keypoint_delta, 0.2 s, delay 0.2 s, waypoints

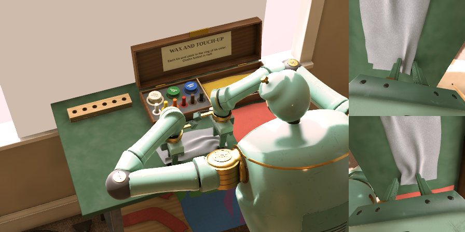R 139 1432 1275, -2 100 4, -34 -5 94, 47. L -30 1456 1205, -2 100 4, 33 4 -94, 30. Base. Camera 2272, -1 72 70, 100 2 0

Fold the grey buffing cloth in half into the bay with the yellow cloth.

R500498506498500504502500496 L500480505499500504501500496
